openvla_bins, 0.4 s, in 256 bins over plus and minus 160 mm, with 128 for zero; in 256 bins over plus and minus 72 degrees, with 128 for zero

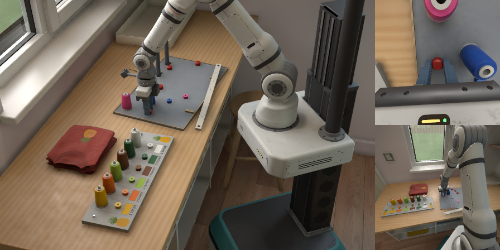R -148 -58 2010, 2 80 60, 27 -58 77, 23. Base. Camera 1176, -2 -80 -60

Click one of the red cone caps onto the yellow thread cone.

112 124 67 128 128 128 41 128 128 128
